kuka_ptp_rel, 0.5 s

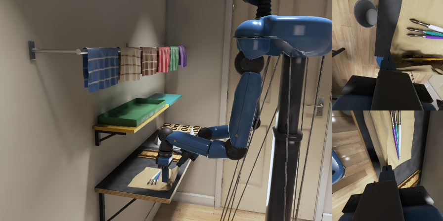R joints -42 -16 107 -26 -65 -42, 401 -48 829, 59 -1 -81, 81 -1 59, 2. L joints -9 -1 101 0 -100 8, 427 163 832, 0 0 -100, -2 -100 0, 2. Torso joints 738. Base. Camera 106 1441 1468, 24 -95 -22, -97 -25 2

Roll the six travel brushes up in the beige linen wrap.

R: PTP_REL {A1 0.21, A2 0.07, A3 -0.10, A4 0.09, A5 0.12, A6 -0.19}
R: GRIP(3.8)
L: GRIP(0.0)
